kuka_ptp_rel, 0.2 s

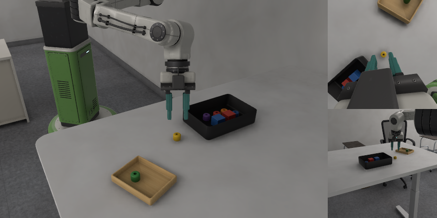R joints 111 90 -95 90 -106 74 -123, 564 -527 85, 9 -33 -94, -97 -26 0, 36. Torso joints 387. Camera 704 -1230 516, -22 84 -50, 97 25 0

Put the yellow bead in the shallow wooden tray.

PTP_REL {A1 1.72, A2 -0.26, A3 -0.53, A4 2.91, A5 0.03, A6 -1.16, A7 -2.68}
